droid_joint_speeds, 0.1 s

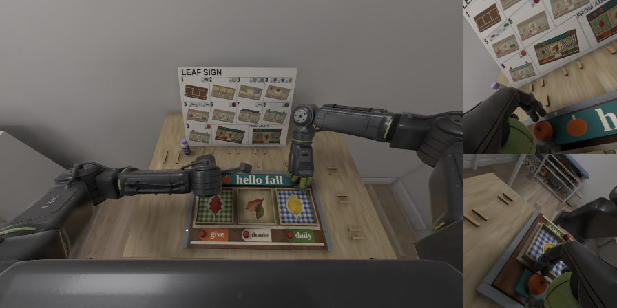R joints 79 41 -104 89 110 -94 -135, 371 -233 846, -1 1 -100, -100 0 1, 40, tips 15 19 124, 24 74 125, 6 74 125, -10 40 66, -22 40 60. L joints 49 28 -85 124 14 -107 100, 376 68 849, 2 0 -100, -96 -27 -2, 41, tips 15 -19 125, 24 -75 125, 6 -74 125, -10 -40 66, -21 -39 60. Torso joints 447. Base. Head 0 56. Camera 95 -1 1404, 56 0 -83, 0 -100 0

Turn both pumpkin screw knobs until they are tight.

[0.02, -0.12, -0.03, 0.05, -0.21, -0.19, -0.45, 0.58, 0.000, 0.000, 0.000, 0.000, 0.000, 0.000, 0.000, 0.000, 0.000, 0.000, 0.000, 0.000, 0.000, 0.000, 0.000, -0.15, -0.24, 0.19, -0.19, -0.02, -0.44, 0.46, 0.57, 0.000, 0.000, 0.000, 0.000, 0.000, 0.000, 0.000, 0.000, 0.000, 0.000, 0.000, 0.000, 0.000, 0.000, 0.000, 0.000, 0.000, 0.000, 0.00, 0.00, 0.00]
